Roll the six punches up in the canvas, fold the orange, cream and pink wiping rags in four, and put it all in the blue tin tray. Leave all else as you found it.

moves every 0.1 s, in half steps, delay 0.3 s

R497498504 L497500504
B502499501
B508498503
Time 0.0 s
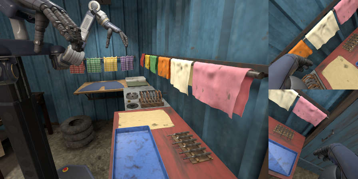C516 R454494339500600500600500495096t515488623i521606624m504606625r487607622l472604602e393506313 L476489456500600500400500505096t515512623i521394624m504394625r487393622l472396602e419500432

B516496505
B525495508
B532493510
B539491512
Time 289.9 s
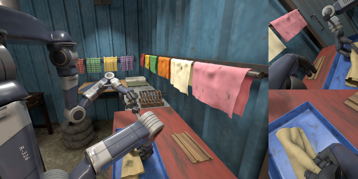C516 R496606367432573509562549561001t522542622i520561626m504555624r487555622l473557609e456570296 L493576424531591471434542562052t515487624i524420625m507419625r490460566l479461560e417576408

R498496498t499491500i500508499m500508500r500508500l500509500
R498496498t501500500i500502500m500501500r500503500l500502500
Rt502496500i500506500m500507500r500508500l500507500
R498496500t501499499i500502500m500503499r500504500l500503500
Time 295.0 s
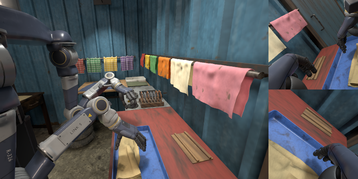C516 R494599367498600500599501512096t515488623i521604625m504606625r487606622l473601604e425576304 L493576424531591471434542562052t515487624i524420625m507419625r490460566l479461560e417576408

R500530498
R498524500500500498500
R498516500
R498510500
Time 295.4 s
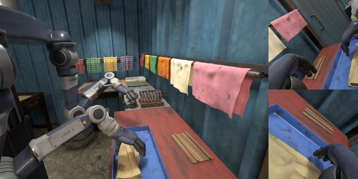C516 R493606366502600500599498512096t515488623i521604625m504606625r487606622l473601604e410574310 L493576424531591471434542562052t515487624i524420625m507419625r490460566l479461560e417576408

hold
hold
hold
R500498498500500498500
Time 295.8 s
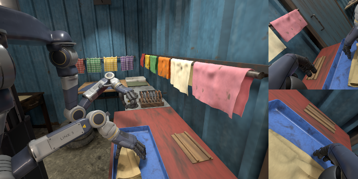C516 R493610367503600501599497512096t515488623i521604625m504606625r487606622l473601604e408573310 L493576424531591471434542562052t515487624i524420625m507419625r490460566l479461560e417576408

R502498498
R506496501501500494500
R508496500502500492500
R510494500500500488500
R512492500501500486500
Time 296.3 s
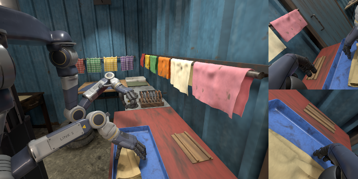C516 R494610367504600501599496512096t515488623i521604625m504606625r487606622l473601604e408573310 L493576424531591471434542562052t515487624i524420625m507419625r490460566l479461560e417576408

R514492501503500486500
R516492501503500486500
R514492501501500484500
R512492500501500484500
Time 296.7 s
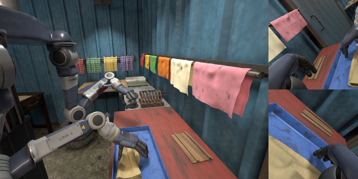C516 R497609367513599502598487512096t515487623i521604625m504606625r487606622l473601604e406573310 L493576424531591471434542562052t515487624i524420625m507419625r490460566l479461560e417576408

R512494500501500484500t501502501
R512494500503500484500
R510494500503500486500
R508494500502500488500t501503501
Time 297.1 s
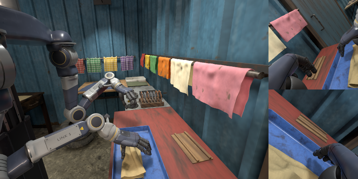C516 R501607367523597503597477512096t515486622i521604625m504606625r487606622l473601604e405572310 L493576424531591471434542562052t515487624i524420625m507419625r490460566l479461560e417576408

R504496499502500490500t501503501
R502498500t501503501
R500498500
R500498498500500498500t501503501
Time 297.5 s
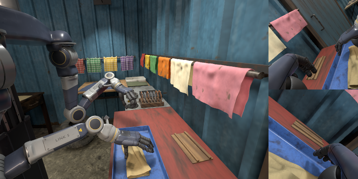C516 R504606368533594504594467512096t515487623i521604625m504606625r487606622l473601604e403572310 L493576424531591471434542562052t515487624i524420625m507419625r490460566l479461560e417576408

hold
hold
Rt500502501
R498500500
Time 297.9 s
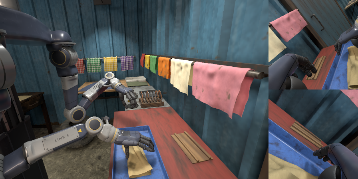C516 R504605368535594505593465511096t516488623i521604625m504606625r487606622l473601604e402571310 L493576424531591471434542562052t515487624i524420625m507419625r490460566l479461560e417576408

R496500499
R492498498
R488498500t500501500
R482500500t500499500
R477498502
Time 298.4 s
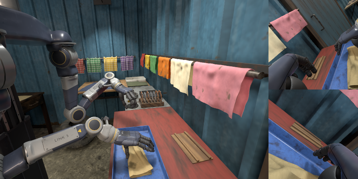C516 R504606368535593505593465511096t515489623i521604625m504606625r487606622l473601604e402571310 L493576424531591471434542562052t515487624i524420625m507419625r490460566l479461560e417576408

R478498506
R482498511t500499500
R484500517
R490500520
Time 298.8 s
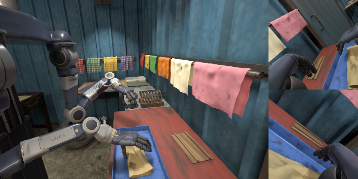C516 R501605368535593505593464511096t515489623i521604625m504606625r487606622l473601604e398570310 L493576424531591471434542562052t515487624i524420625m507419625r490460566l479461560e417576408

R494500521
R501498516
R510498512
R517500507
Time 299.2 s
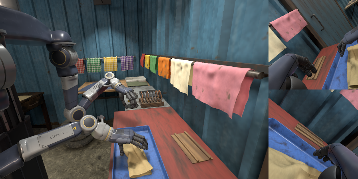C516 R498605372535593505593464511096t515488623i521604625m504606625r487606622l473601604e398570311 L493576424531591471434542562052t515487624i524420625m507419625r490460566l479461560e417576408

R520500504e524508505
R522498502
R522498502
R522500502
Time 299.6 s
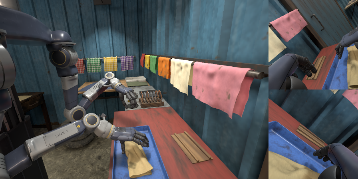C516 R500605375535593505593464511096t515488623i521604625m504606625r487606622l473601604e404572311 L493576424531591471434542562052t515487624i524420625m507419625r490460566l479461560e417576408

R522500502
R524498503
R522498500
R520498500t499502501e529504496
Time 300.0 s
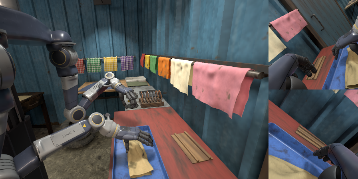C516 R505606376535594505593465511096t515487623i521604625m504606625r487606622l473601604e412574310 L493576424531591471434542562052t515487624i524420625m507419625r490460566l479461560e417576408

R518498502e520502502
R512500500t499503501e507502506
R506500499500500498500e498500510
R502498500e496500507
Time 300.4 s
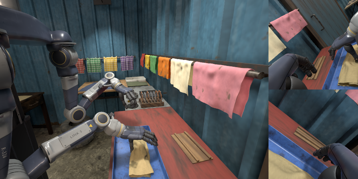C516 R510605376535594505593465511096t516486623i521604625m504606625r487606622l473601604e418576309 L493576424531591471434542562052t515487624i524420625m507419625r490460566l479461560e417576408

Re500500502
hold
hold
hold
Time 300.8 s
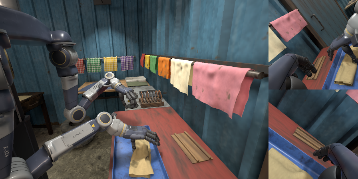C516 R512605377535593505593464511096t515488623i521604625m504606625r487606622l473601604e419576310 L493576424531591471434542562052t515487624i524420625m507419625r490460566l479461560e417576408

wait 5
R496500497
R493500496
R487500495e503500486
R483498494t500500499e492498490
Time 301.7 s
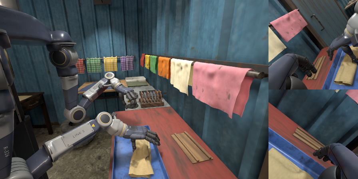C516 R512605377535593505593464511096t515488623i521604625m504606625r487606622l473601604e419576310 L493576424531591471434542562052t515487624i524420625m507419625r490460566l479461560e417576408

R479496492t500499500e471496502
R478498485e453492513
R482500480
R487502475
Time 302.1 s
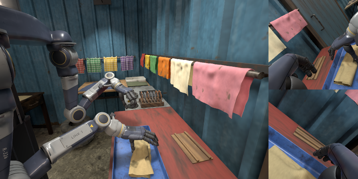C516 R510605376536593505593464511096t515489623i521604625m504606625r487606622l473601604e419576307 L493576424531591471434542562052t515487624i524420625m507419625r490460566l479461560e417576408

R491500474
R495500474
R506500483
R514500491
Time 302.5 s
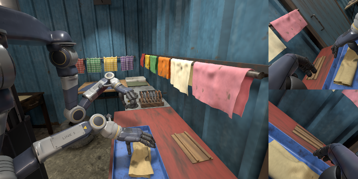C516 R506605372536593505593464511096t515488623i521604625m504606625r487606622l473601604e408573310 L492576424531591471434542562052t515487624i524420625m507419625r490460566l479461560e417576408

R521498496
R523500498
R524500501
R522498502
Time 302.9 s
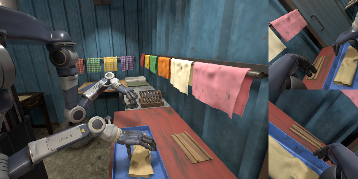C516 R507605369536593505593464511096t515488623i521604625m504606625r487606622l473601604e405573311 L493576424531591471434542562052t515487624i524420625m507419625r490460566l479461560e417576408

R522498500
R522500502
R522498502
R518498500
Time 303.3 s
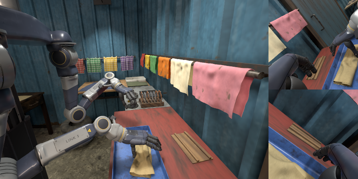C516 R513605369536593505593464511096t515487623i521604625m504606625r487606622l473601604e413575309 L493576424531591471434542562052t515487624i524420625m507419625r490460566l479461560e417576408

R512500500500500500500t501502501
R506500501
R502498500t501503501
hold
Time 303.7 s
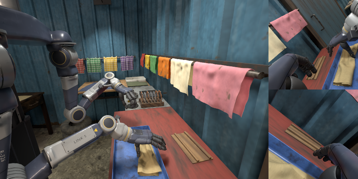C516 R518606369535593505593464511096t515486622i521604625m504606625r487606622l473601604e423576305 L493576424531591471434542562052t515487624i524420625m507419625r490460566l479461560e417576408

Rt501503501
Rt501503501
hold
hold
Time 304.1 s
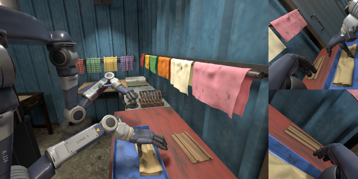C516 R518605369535593504593465511096t515487623i521604625m504606625r487606622l473601604e425576304 L493576424531591471434542562052t515487624i524420625m507419625r490460566l479461560e417576408

hold
R500498500
R502498500500500498500
R504498503501500496500
R504496503501500494500
R505492503502500492500t500502501
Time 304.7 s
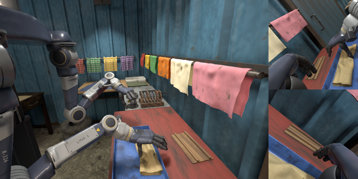C516 R519605370535593505593464511096t515488623i521604625m504606625r487606622l473602604e425576304 L493576424531591471434542562052t515487624i524420625m507419625r490460566l479461560e417576408

R505490503502500490500
R505490503500500490500
R506490501500500490500
R506488501502500490500
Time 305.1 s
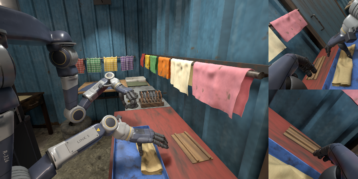C516 R520604370539592505591461511096t515488623i521604625m504606625r487606622l472602604e425576304 L493576424531591471434542562052t515487624i524420625m507419625r490460566l479461560e417576408

R506488501502502492500
R508490502502502492500t501503501
R508492502502500490500
R506492501502498492500
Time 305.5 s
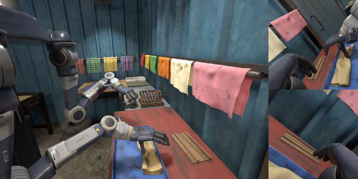C516 R521602371545589506588454511096t515487623i521604625m504606625r487606622l472602604e425576304 L493576424531591471434542562052t515487624i524420625m507419625r490460566l479461560e417576408

R506494499501500494500
R504494499t500499499
R502496500501500496500t499498499
R500498500
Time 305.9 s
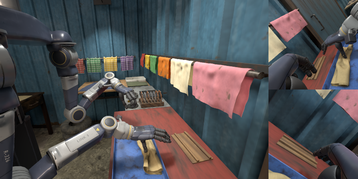C516 R524600372550586507586449510096t516490624i521604625m504606625r487606622l472602604e426576304 L493576424531591471434542562052t515487624i524420625m507419625r490460566l479461560e417576408

hold
hold
hold
hold
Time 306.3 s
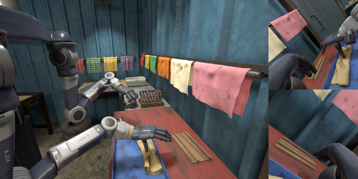C516 R525599372553585507584447510096t515488623i521604625m504606625r487606622l472602603e426576304 L493576424531591471434542562052t515487624i524420625m507419625r490460566l479461560e417576408

R500498500
R504498501500500498500
R506500501501500496500
R506500501501500496500
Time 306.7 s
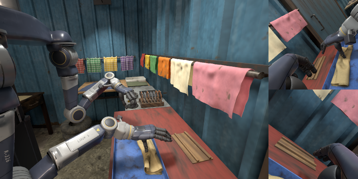C516 R525599372553585507584447510096t515488623i521604625m504606625r487606622l472602603e426576304 L493576424531591471434542562052t515487624i524420625m507419625r490460566l479461560e417576408

R507500504501500496500
R507498504499500494500
R508498502499500494500t501501501
R508498502501500496500
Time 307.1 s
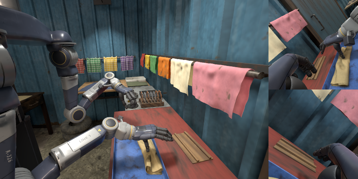C516 R527599373555583507583445510096t514487622i521604625m504606625r487606622l472603603e430576302 L493576424531591471434542562052t515487624i524420625m507419625r490460566l479461560e417576408

R506498501501500496500t502502501
R504500501t502503500
R502500500
Rt501503501
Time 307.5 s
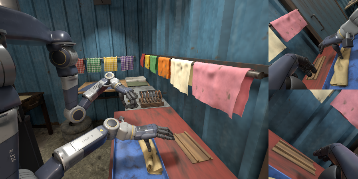C516 R528599373558581507581442510096t515486622i521604625m504606625r487606622l472603603e432576302 L493576424531591471434542562052t515487624i524420625m507419625r490460566l479461560e417576408

Rt502503501
hold
Rt501503501
Rt500503501
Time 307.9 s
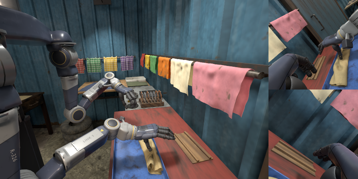C516 R529599373558581507581442510096t515487622i521604625m504606625r487606622l472603603e433576301 L493576424531591471434542562052t515487624i524420625m507419625r490460566l479461560e417576408

hold
Rt500503501
hold
Rt500503501
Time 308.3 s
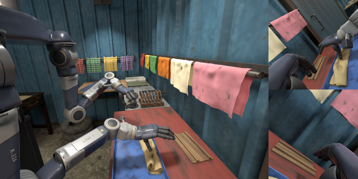C516 R529599373558581507581442510096t515488623i521604625m504606625r487606622l472603603e433576301 L493576424531591471434542562052t515487624i524420625m507419625r490460566l479461560e417576408

hold
Rt500503501
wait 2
Rt500504500
hold
Rt500504501
Rt500504501
Rt500505501
hold
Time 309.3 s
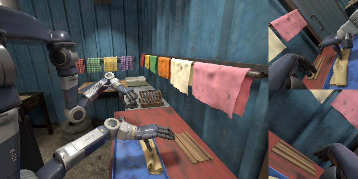C516 R529599373558581507581442510096t515489622i521604625m504606625r487606622l472603603e433576301 L493576424531591471434542562052t515487624i524420625m507419625r490460566l479461560e417576408

hold
Rt500502500
hold
hold
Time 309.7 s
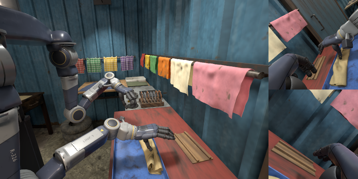C516 R529599373558581507581442510096t515491623i521604625m504606625r487606622l472603603e433576301 L493576424531591471434542562052t515487624i524420625m507419625r490460566l479461560e417576408

R500494500e505494497 L498494500
R500482500t501502501e505482497 L498482500e500482500
R500468498e502466498 L498466500e500468500
R498456498t500498501e500458498 L498454498e502458500
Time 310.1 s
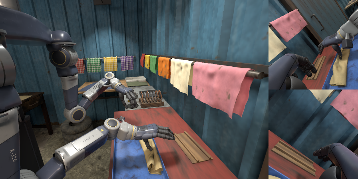C516 R529599373558581507581442510096t515491623i521604625m504606625r487606622l472603603e434576301 L493576424531591471434542562052t515487624i524420625m507419625r490460566l479461560e417576408

R498446500t500496500e502456498 L496446497e508456500
R496448499e502458498 L496448497e508458500
R498454500e500460498 L498458500e502460500
R498458498t500499500e500460500 L500460500e502460500
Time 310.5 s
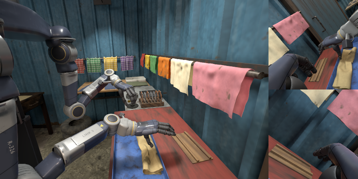C516 R529593373558581507581442510096t516492624i521604625m504606625r487606622l472603603e434570301 L493569424531591471434542562052t515487624i524420625m507419625r490460566l479461560e418570408

R498460500e500460500 L498460500e500460500
R498460500e502460498 L498458498e500460500
R498460500e502460498 L498460498e500460500
R498462498e500460500 L498462500e498460500
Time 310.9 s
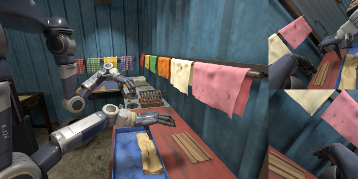C516 R529582373558581507581442510096t516488623i521604625m504606625r487606622l472603603e434561301 L493559424531591471434542562052t515487624i524420625m507419625r490460566l479461560e419561408

R498470500e500460500 L498470500e492460500
R498484500e500472498 L498484500e492472498
Re500490498
hold
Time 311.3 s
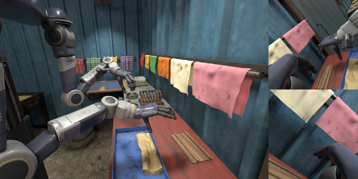C516 R529573373558581507581442510096t516488623i521604625m504606625r487606622l472603603e434552301 L493550424531591471434542562052t515487624i524420625m507419625r490460566l479461560e418552408

hold
hold
hold
hold
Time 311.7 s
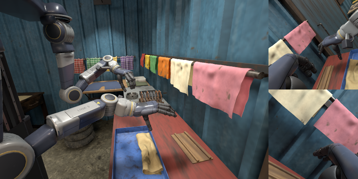C516 R529572373558581507581442510096t516488623i521604625m504606625r487606622l472603603e434548301 L493548424531591471434542562052t515487624i524420625m507419625r490460566l479461560e417549408

Ri501502499m501500500r500487501l500498501
Ri502502499r500461494l502475506
Rm502500500r502439468l506445493
Rr503449450l507440464
Rr502475453l504463454
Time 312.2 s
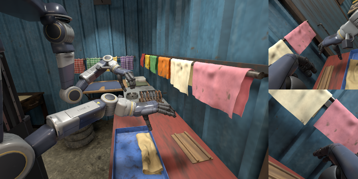C516 R529572373558581507581442510096t516488623i522603625m504606625r487599623l472601604e434548301 L493548424531591471434542562052t515487624i524420625m507419625r490460566l479461560e417549408

Rl501491465
Rr500500492l500501488
Rt500501500i501503499m500499500r500500498l501500497
R499494494r500500498l501500498 L501496494500498500500
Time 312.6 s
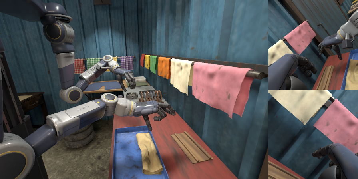C516 R529572373558581507581442510096t515488623i523602626m506606625r490540569l479538565e434548301 L493548424531591471434542562052t515487624i524420625m507419625r490460566l479461560e417549408

R498486487500498500500t499503501i501501500m500497500l500501497 L506490489500496500500
R501470476 L516478481498494498500
R503454464502496502500t500504501 L526468473499490496500
R505440454502494502500t500505501 L536458464499484496500
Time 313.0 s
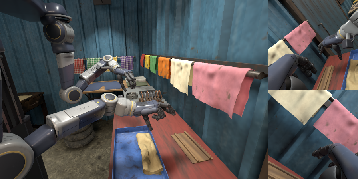C516 R529571373558581507581442510096t516489623i524602626m506606625r490540566l479538561e433548301 L493548423531591472433542561052t515487624i524420625m507419625r490460566l479461560e417549408

R507428446500494500500t500514503i499495502m500494501r500500499l501500498 L541452457498482498500
R510424443498494502500t500504500i500497500m500495500r500500501l501500500 L546448456498482498500
R512424443500494502500t500502500i500496500m500495500r500500501 L550448457499480496500m500501500
R515424446499496504500i500495499m500496500 L551448457499480496500
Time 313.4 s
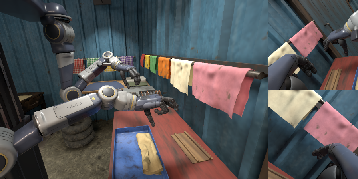C516 R530560365557582510581443512094t515494625i524602625m506603625r490540566l478539560e422548306 L500540417535590474428544554052t515487624i524420625m507419625r490460566l479461560e416549408

R515424448499496504500t500501499m500495500 L551448457498480498500t500499500i500501500
R514424450499494504500 L551446457498478498500
R514422452499494504500t500503500m500496500 L553444458498478498500
R517420455499496504500t500504500i500498500m500495500e597488442 L555444458498478498500
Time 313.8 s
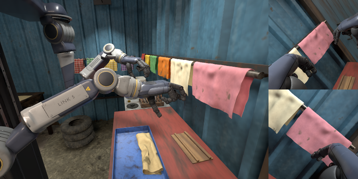C516 R533543353554583511582444516082t515498625i523593627m506597626r490540566l479539560e422548306 L512529408540589478422546543052t515487624i524420625m506420625r490460566l479461560e422548408

R523420458499498506500t500506500i500495500e611476435 L557444461500478500500t500499500i500501500m500501500
R529422459498498508500t500509500i500491500m500495500e615462438 L555446462502478502500t500496500i500502500m500502500l500500499
R534422464498498508500t500504500i500496500m500495500e611450445 L554446464502478502500t500499500i500501500m500501500
R539424467498498508500t500503500i500497500m500495500e606440452 L554446466502478502500i500501500m500501500
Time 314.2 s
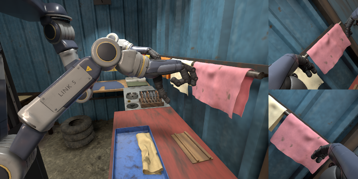C516 R537526343551585512583447519074t515502625i523592626m506591626r490540566l479539560e438548298 L524517399544588484416547529051t515486625i524420625m506420625r490460566l479461560e435546404

R543424470498498508500t500503500i500497500m500495500 L553446468502478502500t500500499i500501500m500501500
R547424471498498508500m500495500 L555448468502478502500t500499500
R552428474499498506500t500503500i500497500m501495500 L557450469502478502500t500499500l500500501
R560446484499498504500t500503500i500496500m501495500 L566462475500484502500
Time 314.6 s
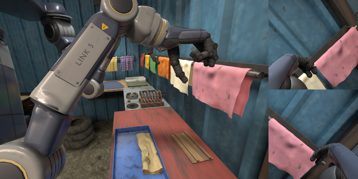C516 R546510334546588512586453521062t515509625i523585626m506585626r490540566l479539560e462537285 L537506391544590492412544515048t515485625i524422625m506422625r490460566l479461559e451538395

R568470495t500504500i500496500m500496500 L577478481500492500500
R565496509498500500500i500496500 L573502490500496498500
R556518515498500500500t500500499i500499500 L560522498
R538526516t500509499i500495499m500495499r500500499l500500499 L538528502
